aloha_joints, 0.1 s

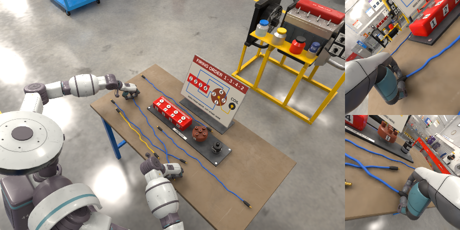R joints 62 48 -65 128 16 -103 87, 577 -191 -2, 0 -9 -100, 90 -43 4, 2, tips 24 40 132, 27 72 134, 8 54 91. L joints 68 66 -57 90 61 -43 12, 767 490 -2, 6 8 -99, -97 23 -4, 1, tips 24 -42 132, 27 -72 134, 9 -54 90. Torso joints 483. Base. Camera 173 -640 1369, 41 46 -79, 75 -66 0
[1.181, 1.158, -1.003, 1.575, 1.056, -0.744, 0.203, 0.01, 0.024, -0.042, 0.132, 0.027, -0.072, 0.134, 0.009, -0.054, 0.090, 1.080, 0.835, -1.132, 2.235, 0.273, -1.801, 1.523, 0.02, 0.024, 0.040, 0.132, 0.027, 0.072, 0.134, 0.008, 0.054, 0.091, 0.483, 0.000, 0.000, 0.000]

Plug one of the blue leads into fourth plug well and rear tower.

[1.182, 1.155, -1.005, 1.572, 1.054, -0.745, 0.200, 0.00, 0.026, -0.052, 0.127, 0.029, -0.062, 0.129, 0.009, -0.054, 0.086, 1.078, 0.832, -1.137, 2.228, 0.268, -1.799, 1.521, 0.00, 0.026, 0.052, 0.127, 0.029, 0.061, 0.129, 0.008, 0.054, 0.088, 0.483, 0.000, 0.000, 0.000]
